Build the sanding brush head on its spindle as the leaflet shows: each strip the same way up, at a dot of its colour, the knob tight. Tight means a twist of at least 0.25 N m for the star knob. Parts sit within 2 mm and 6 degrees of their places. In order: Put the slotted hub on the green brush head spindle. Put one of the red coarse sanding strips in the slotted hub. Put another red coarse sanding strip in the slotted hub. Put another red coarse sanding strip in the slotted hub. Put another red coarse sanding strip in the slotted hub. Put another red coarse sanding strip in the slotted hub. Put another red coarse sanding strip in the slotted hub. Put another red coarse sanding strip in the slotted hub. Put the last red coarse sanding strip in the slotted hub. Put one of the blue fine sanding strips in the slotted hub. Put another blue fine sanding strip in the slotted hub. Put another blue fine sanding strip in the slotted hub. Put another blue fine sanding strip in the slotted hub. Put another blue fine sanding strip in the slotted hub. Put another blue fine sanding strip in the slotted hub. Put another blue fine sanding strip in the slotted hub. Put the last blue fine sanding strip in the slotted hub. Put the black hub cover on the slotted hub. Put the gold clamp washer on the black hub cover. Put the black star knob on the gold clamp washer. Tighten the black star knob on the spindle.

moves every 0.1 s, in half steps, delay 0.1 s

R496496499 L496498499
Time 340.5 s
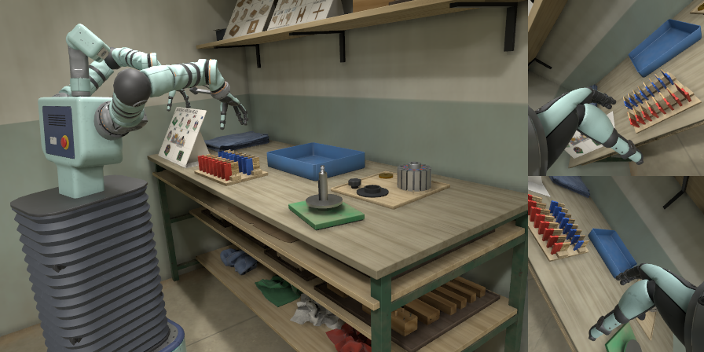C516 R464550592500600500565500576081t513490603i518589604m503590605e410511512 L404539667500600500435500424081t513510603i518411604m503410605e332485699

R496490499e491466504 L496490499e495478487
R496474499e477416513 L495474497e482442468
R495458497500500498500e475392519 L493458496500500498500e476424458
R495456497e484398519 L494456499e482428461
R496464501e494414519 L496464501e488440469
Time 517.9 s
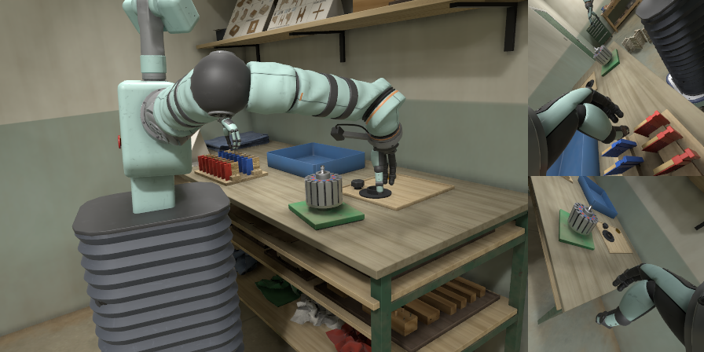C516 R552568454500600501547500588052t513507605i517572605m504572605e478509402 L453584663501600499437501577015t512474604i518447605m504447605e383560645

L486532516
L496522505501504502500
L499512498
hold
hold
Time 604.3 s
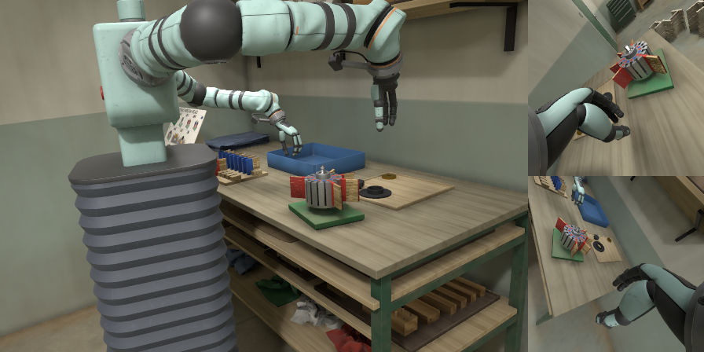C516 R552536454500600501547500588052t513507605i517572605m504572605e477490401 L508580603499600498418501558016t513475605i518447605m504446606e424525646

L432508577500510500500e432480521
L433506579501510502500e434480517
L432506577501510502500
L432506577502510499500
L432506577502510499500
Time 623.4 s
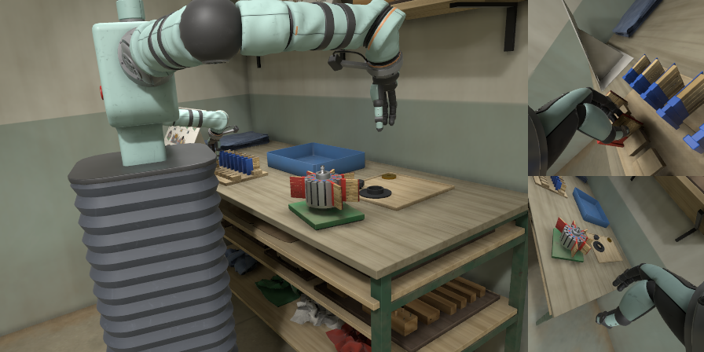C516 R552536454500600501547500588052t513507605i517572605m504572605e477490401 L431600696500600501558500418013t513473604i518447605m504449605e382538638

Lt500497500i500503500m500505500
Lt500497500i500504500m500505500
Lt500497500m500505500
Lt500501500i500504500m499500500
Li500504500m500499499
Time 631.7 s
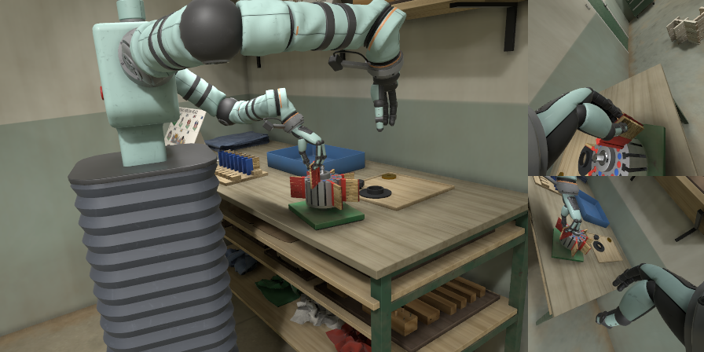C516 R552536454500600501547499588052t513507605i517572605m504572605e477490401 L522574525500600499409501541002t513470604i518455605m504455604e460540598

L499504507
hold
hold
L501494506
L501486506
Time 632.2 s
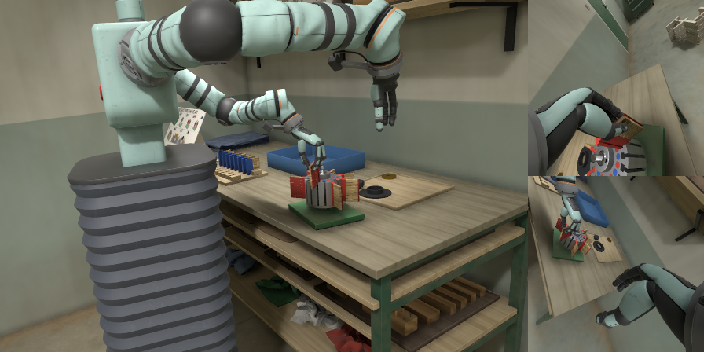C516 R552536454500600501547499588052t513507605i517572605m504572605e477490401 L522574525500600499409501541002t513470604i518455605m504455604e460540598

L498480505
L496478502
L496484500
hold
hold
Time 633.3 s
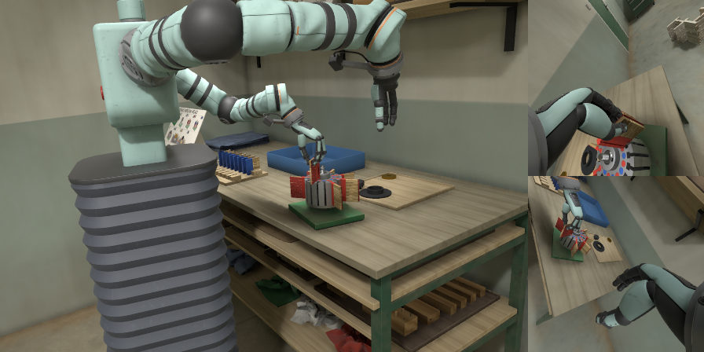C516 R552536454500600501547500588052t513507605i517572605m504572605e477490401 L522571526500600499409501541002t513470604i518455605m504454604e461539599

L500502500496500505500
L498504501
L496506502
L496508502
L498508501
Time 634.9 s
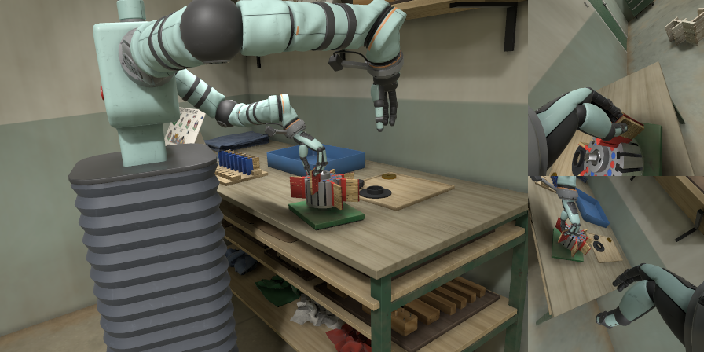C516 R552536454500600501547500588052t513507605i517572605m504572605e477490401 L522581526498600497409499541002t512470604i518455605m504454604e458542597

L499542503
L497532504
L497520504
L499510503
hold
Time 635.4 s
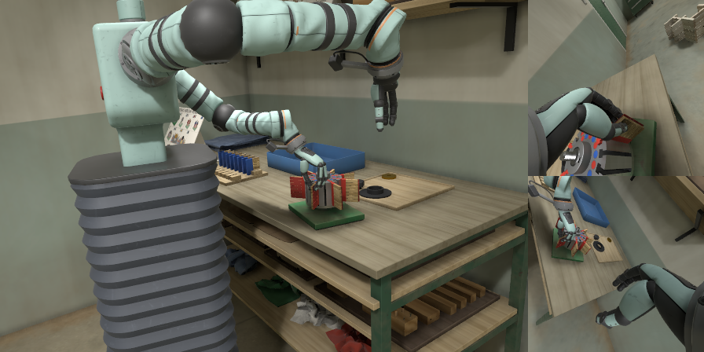C516 R552536454500600501547500588052t513507605i517572605m504572605e477490401 L522590526498600497409500541002t513470604i518455605m504454604e456545596

hold
L495494503t501492498i499506498m500503499
L493490504t500497499i500502499m500501499
L496484502t500501500i500499500m500499500e509490504
L501474502t500501500e513486502
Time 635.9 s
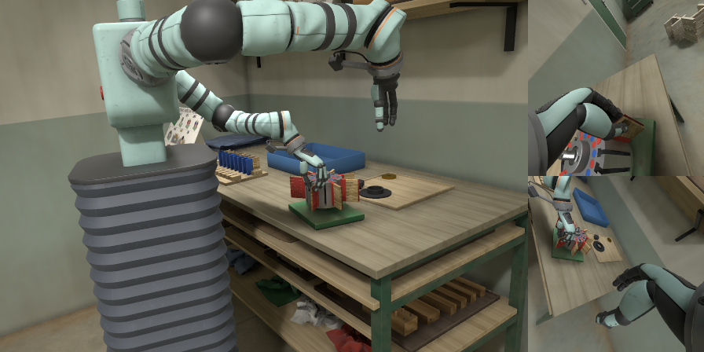C516 R552536454500600501547500588052t513507605i517572605m504572605e477490401 L522590526498600497409500541003t513470604i518455605m504454605e456545597

L498452505500498500500t500502500i500498500m500498500
L491434514500494500500t500502500i500497500m500498500
L475448543500484500500t500503500i500496500m500496500
L457474573500472500500t500502500i500495500m500496500
L449492591500464500500i500496500m500496500
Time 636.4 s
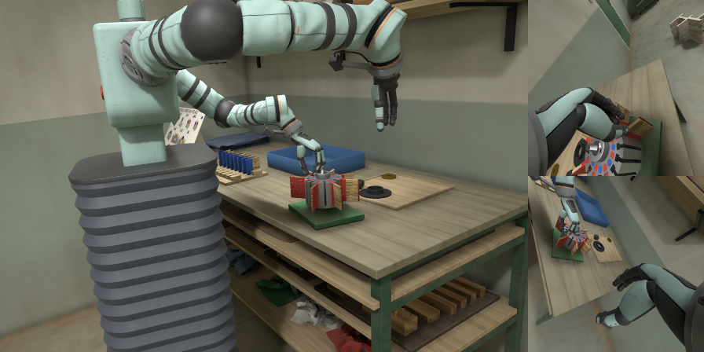C516 R552536454500600501547500588052t513507605i517572605m504572605e477490401 L519578533499600497405500532011t513474604i518450605m504450605e453544605

L445502597500462500500i500497500
L445506597503462501500
L447506596503460501500e434518546
L447506596503460501500t500501500e431514546
L447506596501462502500e427512541
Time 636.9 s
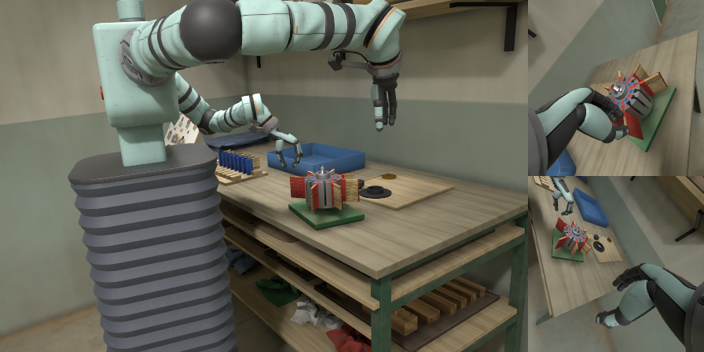C516 R552536454500600501547500588052t513507605i517572605m504572605e477490401 L506578556500600497400500500015t513474604i518447605m504447605e438550616

L447506596500462500500e423508539
L445506597502460499500e423502534
L445506597503460501500e424498531
L445506597501460502500e425494529
L445506597501460502500e425490529
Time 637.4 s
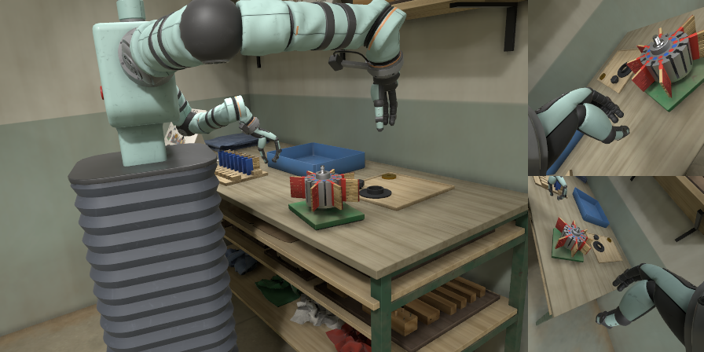C516 R552536454500600501547499588052t513507605i517572605m504572605e477490401 L491580582501600497407500464015t513475604i518447605m504447605e417551627

L447506596503462501500e426484526
L447506596503462501500e429480524
L445506597503460501500e431476523
L445506597503460501500e433472520
L447506596500460500500e437468518
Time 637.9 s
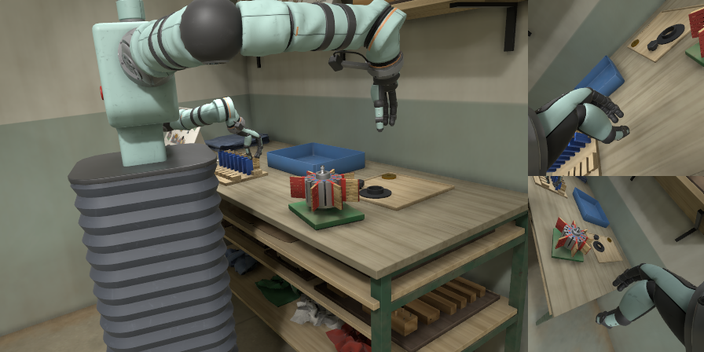C516 R552536454500600501547500588052t513507605i517572605m504572605e477490401 L477582608502600498426500433015t513475604i518447605m504447605e396545635

L447506596500462500500
L446506594503462501500
L446504594503460501500
L447504596501460502500e457466509
L447506596501462502500e463464511
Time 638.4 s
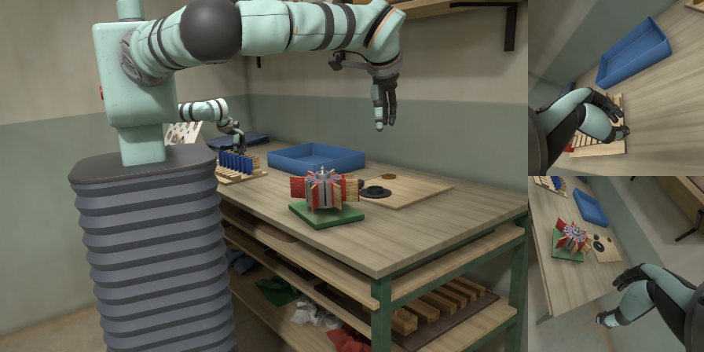C516 R552536454500600501547500588052t513507605i517572605m504572605e477490401 L462584635502600499456500410015t513475604i518447605m504447605e380536638

L447506596503462501500e467470506
L447504596503462501500e472476503
L448504593501460502500e480478504
L448504593500460500500
L449504595501462502500
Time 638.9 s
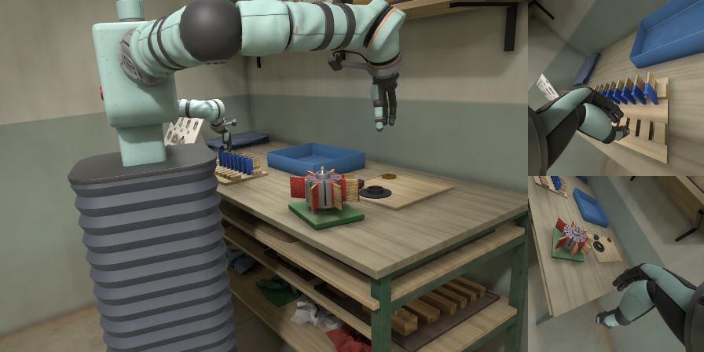C516 R552536454500600501547500588052t513507605i517572605m504572605e477490401 L446586664501600499495500400015t513475604i518447605m504447605e370527641

L446506594501462502500
L448504593503462501500
L449504595503462501500
L449504595500462500500
L448504593500462500500e522496511
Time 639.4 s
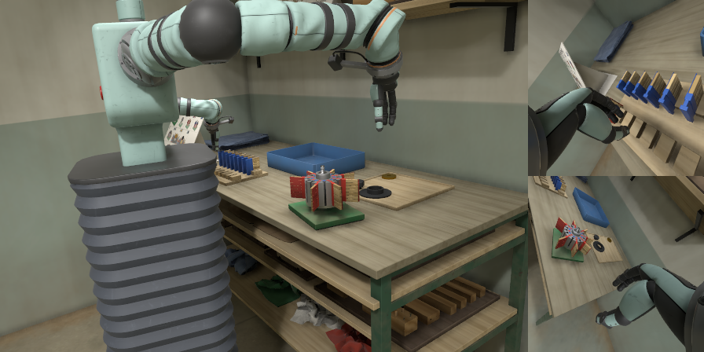C516 R551536454500600501547500588052t513507605i517572605m504572605e477490401 L433587687501600500527500404015t513475604i518447605m504447605e370526641

L449506588501464502500
L460508574501470502500
L468510555503476501500
L480516531503486501500
L492520511501494502500
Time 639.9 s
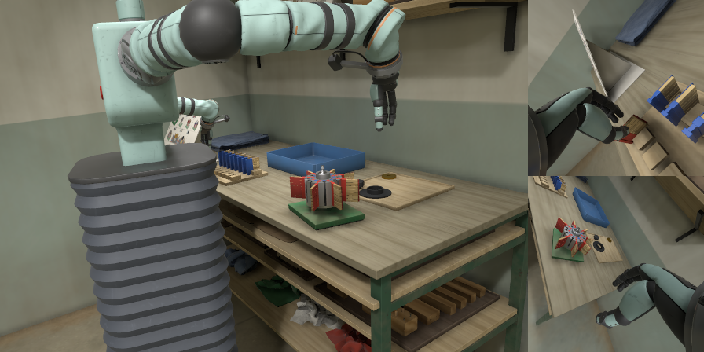C516 R552536454500600500547500588052t513507605i517572605m504572605e477490401 L421590710501600500556500417015t513475604i518447605m504447605e378527644

L497510504
L497502499
hold
L499498498
hold
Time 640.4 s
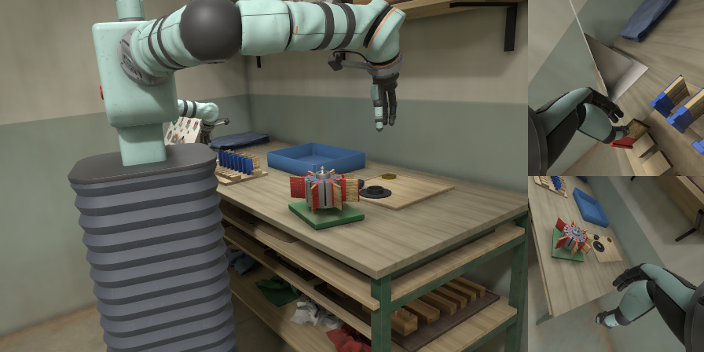C516 R552536454500600500547500588052t513507605i517572605m504572605e477490401 L420593711500600500558500418015t513475604i518447605m504447605e379528644

hold
hold
L501498497
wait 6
L499502498
L500510500
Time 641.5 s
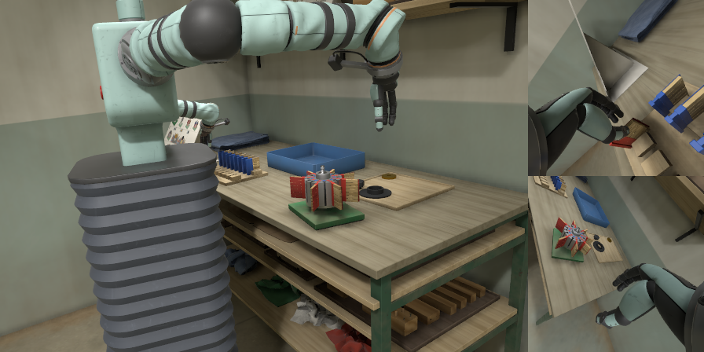C516 R552536454500600500547500588052t513507605i517572605m504572605e477490401 L420593711500600500557500418015t513475604i518447605m504447605e380528644

L500520500
L500524500500502500500
L498520501
L498514501
hold
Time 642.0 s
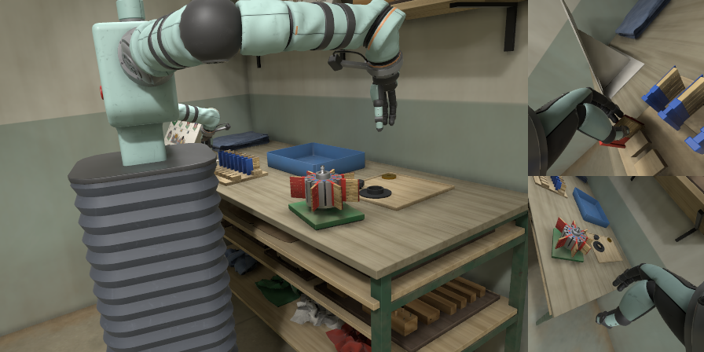C516 R552536454500600500547500588052t513507605i517572605m504572605e477490401 L421599711500600500557500418015t513475604i518447605m504447605e382531643

L499498498
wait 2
Lt500496500i500504500m499504500
hold
Lt500496500i500504500
Lt500496500i500505500m500504500
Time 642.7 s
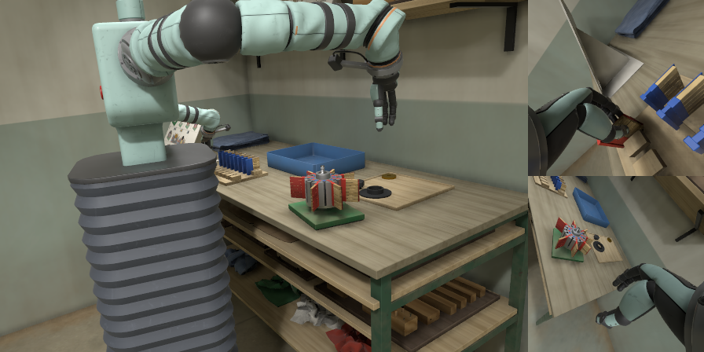C516 R552536454500600500547500588052t513507605i517572605m504572605e477490401 L421599711500600500557500418011t513473604i518449605m503450605e382531643

Lt500496500m500504500
Lt500496500i500505500m500504500
Lt500499500i500501500m501500500
Lt501494498i499504498m501501499
Lt501489496i499506497m500502498
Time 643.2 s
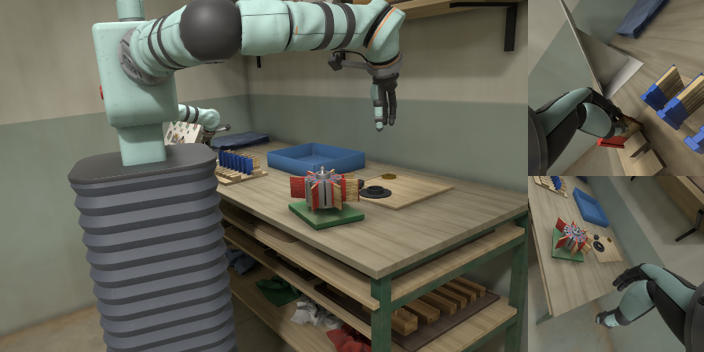C516 R552536454500600501547500588052t513507605i517572605m504572605e477490401 L421599711500600500557500418004t513470605i518453606m503453605e382531643

Lt501486495i499508496m500504498
L500492500
L499482498i500509497
L499462498m500505498
L499438498
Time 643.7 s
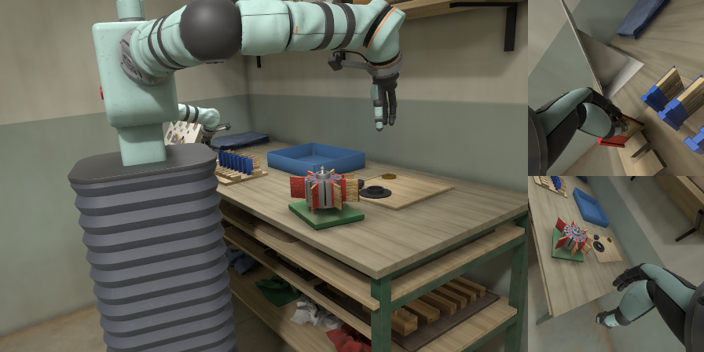C516 R552536454500600500547500588052t513507605i517572605m504572605e477490401 L421598711500600500557500418002t513468604i518454605m503453605e382530643

L502422490500506500500
L508414477499514498500e460450510
L518422457500524500500
L529440435500534500500
L537460424500546500500
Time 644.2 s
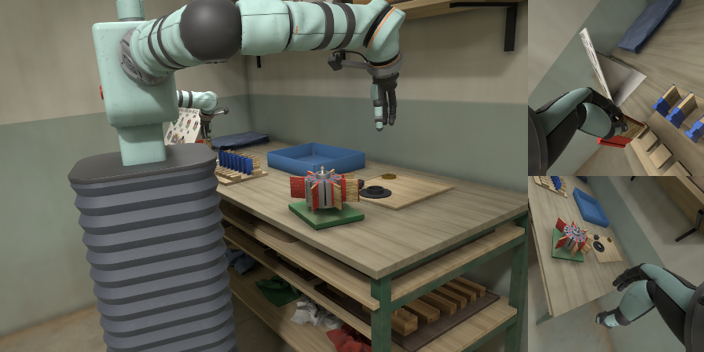C516 R552536454500600500547500588052t513507605i517572605m504572605e477490401 L423579706500600501548501412002t513469604i519454605m503453605e372520645

L539478420498558501500
L540490418498564501500
L541494415499566498500
L541496415497566499500
L540496418498566501500
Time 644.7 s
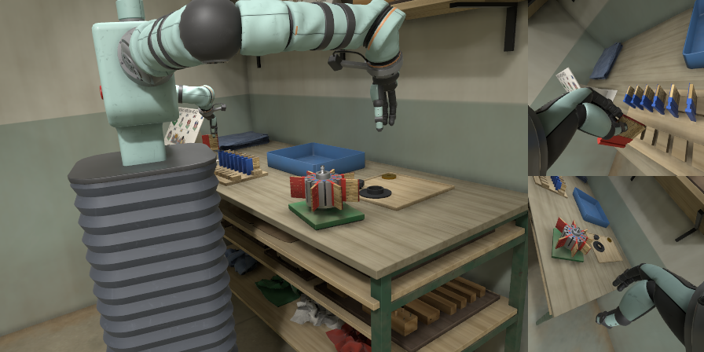C516 R551536454500600500547500588052t513507605i517572605m504572605e477490401 L436573681500600501489501401002t513469604i519454605m503453605e361513641

L539494420499566498500
L539494420499566498500
L539494420498566501500e499474507
L539494420497566499500e507468512
L541494419497566499500
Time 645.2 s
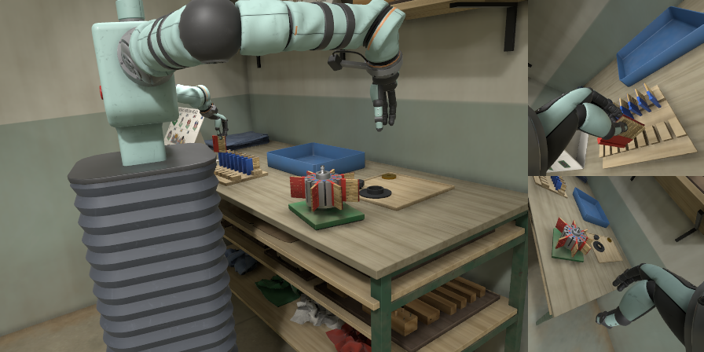C516 R551536454500600501547500588052t513507605i517572605m504572605e477490401 L446572662500600501438501422002t513469604i519454605m503453605e359509641

L542494417499566498500
L544494413499566498500
L545494410497566499500t502487495
L546494408497564499500
L546494408500560500500
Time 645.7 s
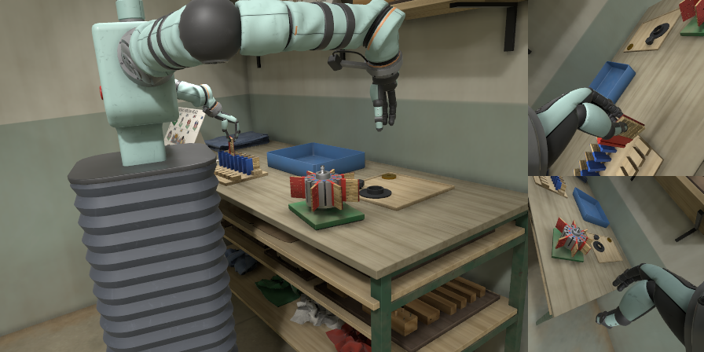C516 R551536454500600500547500588052t513507605i517572605m504572605e477490401 L459571636500600501402500479002t513469604i519454605m503453605e370502648

L546492408500556500500
L546492408497552499500
L548492407497548499500
L548492407497544499500
L545492406497540499500
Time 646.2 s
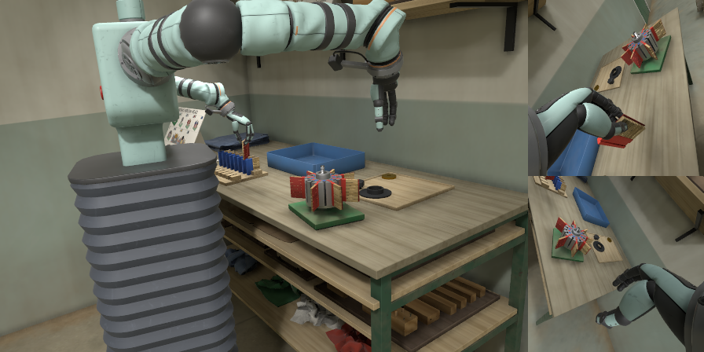C516 R552536454500600500547500588052t513507605i517572605m504572605e477490401 L471570613500600501403500524002t513469604i519454605m503453605e385510652

L545490406499536498500
L547490405499532498500e592564478
L547492405500530500500e596558472
L545492406500530500500e599546465
L544490409499528498500
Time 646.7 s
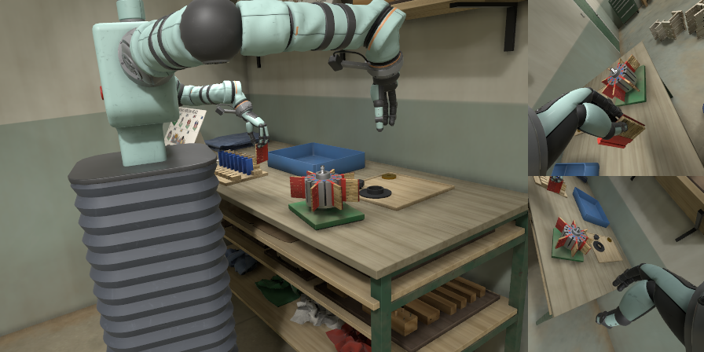C516 R552536454500600500547500588052t513507605i517572605m504572605e477490401 L486568584500600501418500557002t513469604i519454605m503453605e415529646

L542492409497528499500
L541492408498530501500
L544492409500532500500
L544492409499534498500
L542492412499536498500e579506435
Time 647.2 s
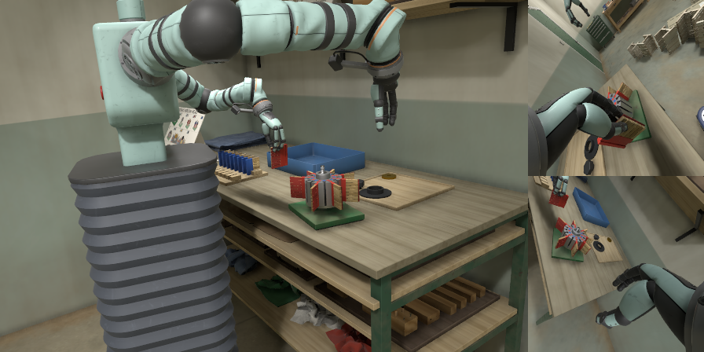C516 R552536454500600500547500588052t513507605i517572605m504572605e477490401 L499567559500600501438499579002t513469604i519454605m503453605e442533632

L538492418499536498500e571502433
L531498431499534498500e558498439
L523506449497528499500e541500449
L514514467497518499500
L504518486499508498500
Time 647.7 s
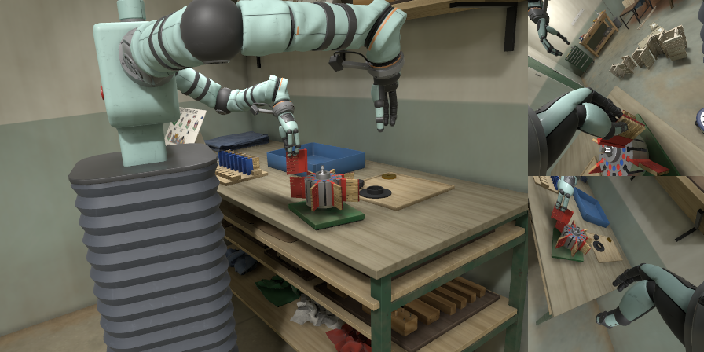C516 R552536454500600501547500588052t513507605i517572605m504572605e477490401 L508567540500600501463499593002t513469604i519454605m503453605e456533618

L499516498
hold
hold
hold
hold
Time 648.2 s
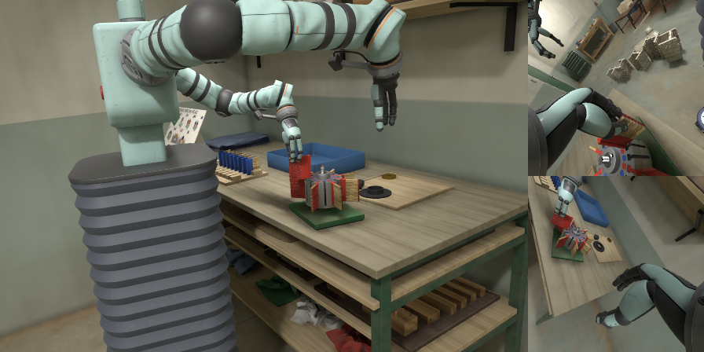C516 R552536454500600501547500588052t513507605i517572605m504572605e477490401 L509571538501600500467500594002t513469604i519454605m503453605e456534616

hold
L497496504
hold
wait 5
L497500504497498499500
L498502508493494499500
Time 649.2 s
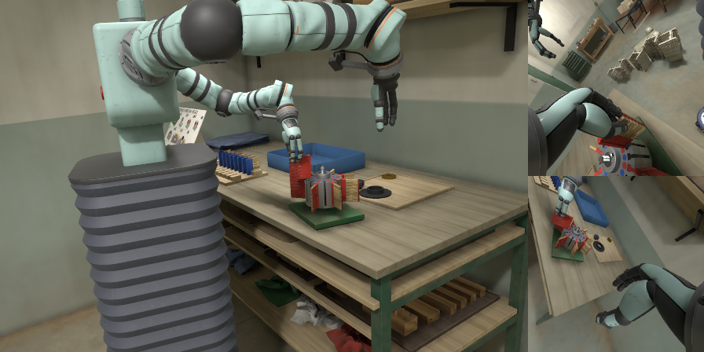C516 R552536454500600501547500588052t513507605i517572605m504572605e477490401 L510571538501600500467500594002t513469604i519454605m503453605e456534616

L498504508
L497506504
L498508501
L498510501
L496510502
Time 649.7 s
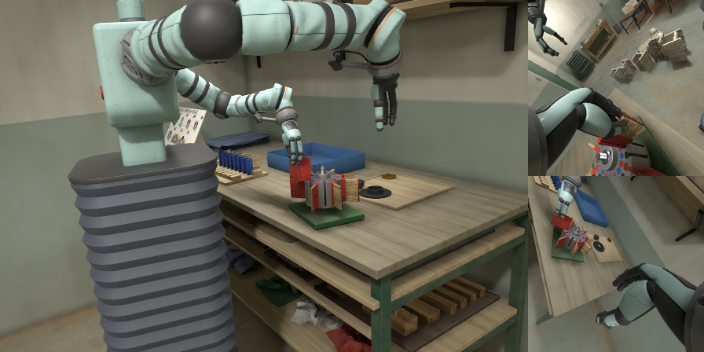C516 R552536454500600501547500588052t513507605i517572605m504572605e477490401 L510573539501600497464503593002t513469604i519454605m503453605e454537616

L496508502
L496504502
Lt503487495i498509496
hold
hold
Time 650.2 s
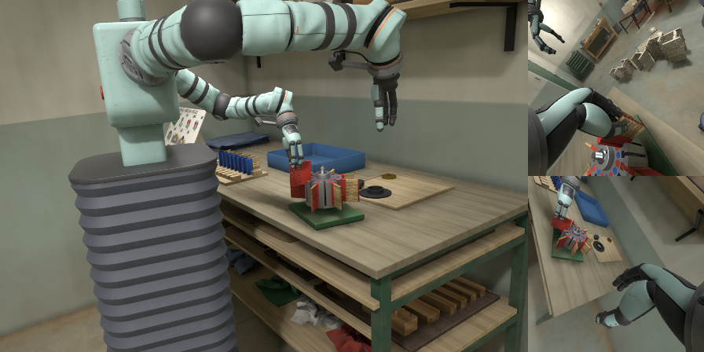C516 R552536454500600501547500588052t513507605i517572605m504572605e477490401 L510575539501600497464503593002t513469604i518454605m503453605e453537616

L497506499
L498516501
L496528502
L496538502
L498544501
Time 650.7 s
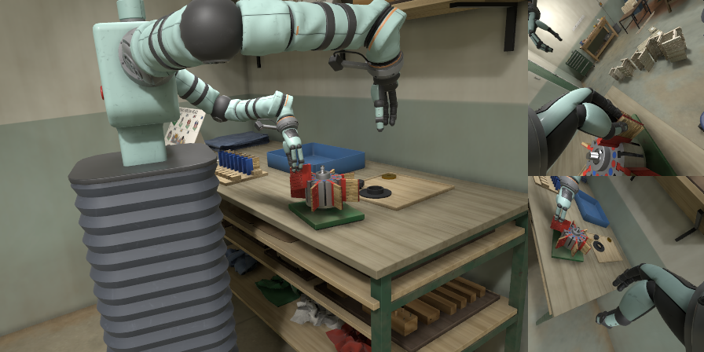C516 R552536454500600501547500588052t513507605i517572605m504572605e477490401 L510581539501600497464503593002t513469604i517454605m503454605e451540614

L499542503
L496532502
L496522502
hold
hold
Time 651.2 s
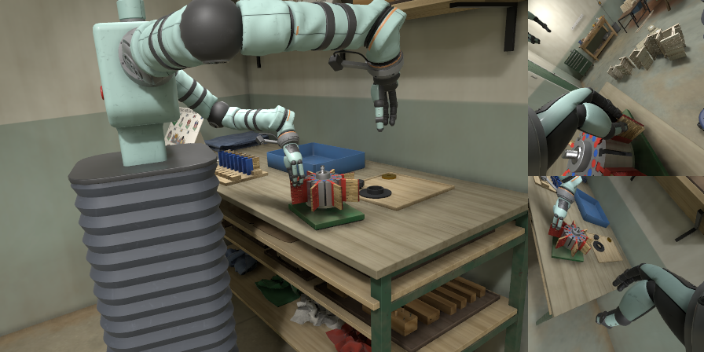C516 R552536454500600501547500588052t513507605i517572605m504572605e477490401 L510590539501600497464503593002t513469604i517454605m503453605e450543612

L496498502
hold
Lt502487496i500508497
hold
L497496504t501494498i500504499m500502499
L497492504t500500499i499500500m500501500
L497488504t500501500i500499500m500499500
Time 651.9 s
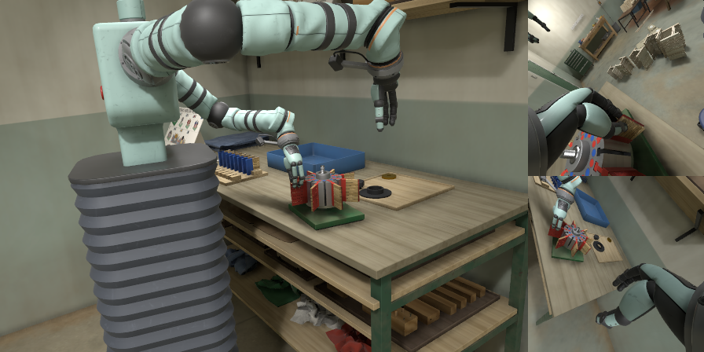C516 R552536454500600501547500588052t513507605i517572605m504572605e477490401 L510590539501600497464503593003t513469604i517454605m503453605e449544612

L498482501t500501500i500499500m500499500
L497468499t501502500i500498500m500498500
L496444502t501502500i500497500m500497500
L492442523500498500500t501504500i500496500m500496500
L485460558500496500500t500503500i500496500e479484545
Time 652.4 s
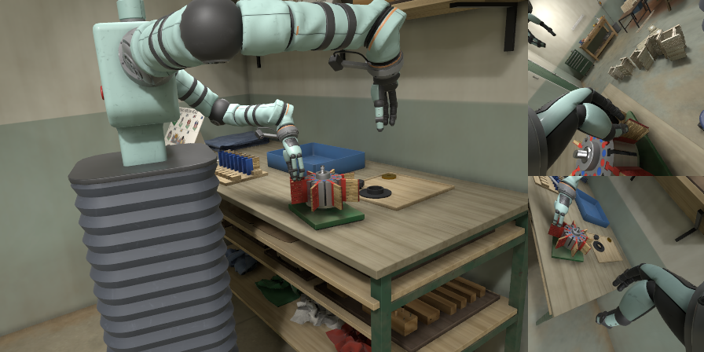C516 R552536454500600501547500588052t513507605i517572605m504572605e477490401 L509583540501600497464503593008t513472604i517452605m503450605e451540615

L479480584500496500500i500497500e460490557
L475496597500496500500i501498500m500499500e451490560
L474504600501496502500e446490556
L476506599501496502500
L477508596500496500500m501499500
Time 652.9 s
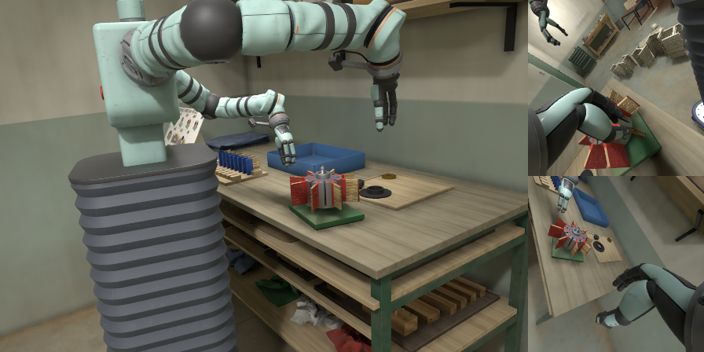C516 R552536454500600501547500588052t513507605i517572605m504572605e477490401 L503578564501600498460503592015t513475604i518447605m503447605e436536633

L475508597500494500500
L475506597503494501500
L476506599503496501500
L476506599500496500500
L476508599500494500500
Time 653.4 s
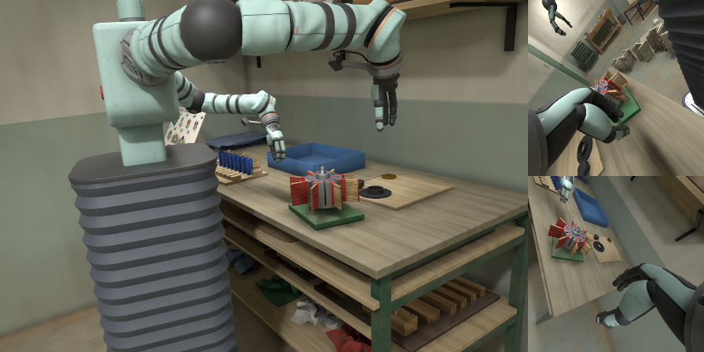C516 R552536454500600501547499588052t513507605i517572605m504572605e477490401 L497581589501600498456502590015t513475604i518447605m504446605e423531642

L475508597503494501500
L475506597503496501500
L475506597501496502500
L475508597500494500500
L476506599502494499500
